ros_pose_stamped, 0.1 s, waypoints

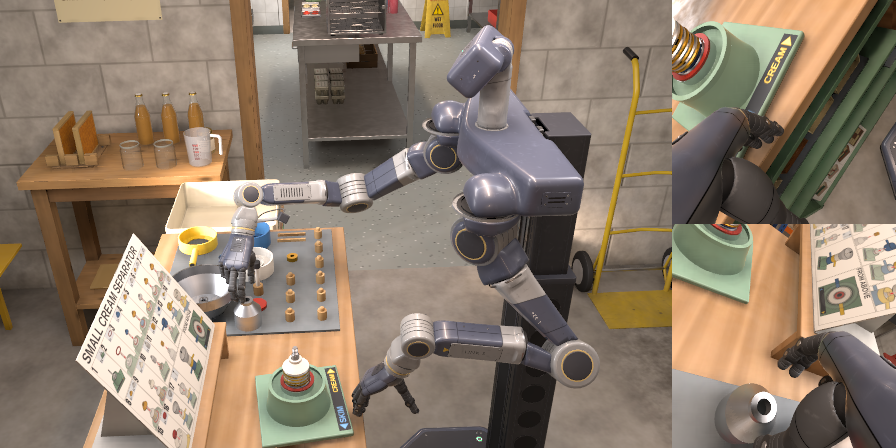R 600 -90 121, 0 1 -100, 26 97 0, 70, tips 15 4 125, 24 89 126, 6 89 126, -10 40 66, -22 39 59. L 264 255 38, -23 7 -97, -89 39 23, 96, tips 15 12 123, 21 -106 124, 4 -106 125, -13 -107 122, -28 -104 102. Base. Camera 380 1322 1093, -1 -87 -49, -100 2 -2
right_pose: {position: {x: 0.6002, y: -0.0902, z: 0.1206}, orientation: {x: -0.130, y: -0.992, z: -0.003, w: 0.002}}
right_gripper: {position: 0.0705}
right_thumb: {thumb_x: 0.0154, thumb_y: 0.0040, thumb_z: 0.1249}
right_index: {index_x: 0.0240, index_y: 0.0895, index_z: 0.1257}
right_middle: {middle_x: 0.0061, middle_y: 0.0894, middle_z: 0.1256}
right_ring: {ring_x: -0.0097, ring_y: 0.0401, ring_z: 0.0656}
right_little: {little_x: -0.0216, little_y: 0.0392, little_z: 0.0591}
left_pose: {position: {x: 0.2641, y: 0.2554, z: 0.0380}, orientation: {x: 0.543, y: -0.831, z: -0.090, w: 0.077}}
left_gripper: {position: 0.0960}
left_thumb: {thumb_x: 0.0150, thumb_y: 0.0121, thumb_z: 0.1231}
left_index: {index_x: 0.0211, index_y: -0.1057, index_z: 0.1242}
left_middle: {middle_x: 0.0040, middle_y: -0.1062, middle_z: 0.1253}
left_ring: {ring_x: -0.0125, ring_y: -0.1069, ring_z: 0.1216}
left_little: {little_x: -0.0281, little_y: -0.1044, little_z: 0.1022}
base: {forward: 0.0000, left: 0.0000, turn_left: 0.000}

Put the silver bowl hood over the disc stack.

right_pose: {position: {x: 0.6009, y: -0.0922, z: 0.1046}, orientation: {x: -0.134, y: -0.991, z: -0.003, w: -0.006}}
right_gripper: {position: 0.0711}
right_thumb: {thumb_x: 0.0155, thumb_y: 0.0040, thumb_z: 0.1249}
right_index: {index_x: 0.0240, index_y: 0.0894, index_z: 0.1257}
right_middle: {middle_x: 0.0061, middle_y: 0.0896, middle_z: 0.1256}
right_ring: {ring_x: -0.0098, ring_y: 0.0401, ring_z: 0.0652}
right_little: {little_x: -0.0214, little_y: 0.0392, little_z: 0.0587}
left_pose: {position: {x: 0.2638, y: 0.2556, z: 0.0380}, orientation: {x: 0.545, y: -0.830, z: -0.090, w: 0.078}}
base: {forward: 0.0003, left: 0.0002, turn_left: -0.001}
